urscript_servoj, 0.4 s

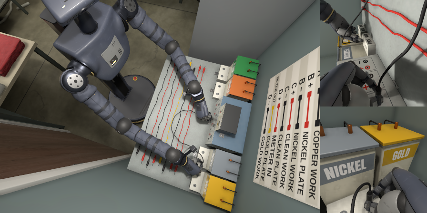R joints 44 13 -8 60 14 -52 45, 774 -264 51, 35 42 -84, 82 -56 6, 0, tips 18 37 125, 16 58 126, 6 45 62, -10 43 56, -22 42 51. L joints 47 10 -49 74 28 -40 -53, 715 -4 63, 79 13 -59, -16 99 0, 0, tips 18 -36 124, 18 -58 126, 6 -45 62, -10 -43 56, -22 -42 51. Torso joints 664. Base. Camera 573 -275 975, -17 20 -97, 88 48 -5
servoj([0.7706, 0.2198, -0.1349, 1.0425, 0.2513, -0.9102, 0.7881]) # right
rq_move(255) # right
set_thumb([0.018, 0.037, 0.125]) # right
set_index([0.016, 0.058, 0.126]) # right
set_middle([0.006, 0.045, 0.062]) # right
set_ring([-0.010, 0.043, 0.056]) # right
set_little([-0.022, 0.042, 0.051]) # right
servoj([0.8134, 0.1824, -0.8492, 1.2842, 0.4927, -0.6937, -0.9308]) # left
rq_move(254) # left
set_thumb([0.018, -0.036, 0.124]) # left
set_index([0.018, -0.058, 0.126]) # left
set_middle([0.006, -0.045, 0.062]) # left
set_ring([-0.010, -0.043, 0.056]) # left
set_little([-0.022, -0.042, 0.051]) # left
set_torso([0.664])
set_base([0.000, 0.000, 0.0000])

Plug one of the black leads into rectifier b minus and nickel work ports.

servoj([0.7875, 0.2207, -0.1281, 1.0543, 0.2659, -0.9631, 0.7905]) # right
rq_move(238) # right
set_thumb([0.018, 0.032, 0.125]) # right
set_index([0.016, 0.063, 0.127]) # right
set_middle([0.006, 0.045, 0.063]) # right
servoj([0.7809, 0.1904, -0.8414, 1.3401, 0.4364, -0.7126, -0.8964]) # left
rq_move(238) # left
set_thumb([0.017, -0.032, 0.125]) # left
set_index([0.017, -0.062, 0.126]) # left
set_middle([0.006, -0.045, 0.063]) # left
set_ring([-0.010, -0.044, 0.056]) # left
set_little([-0.021, -0.041, 0.051]) # left
set_base([0.000, 0.000, 0.0004])
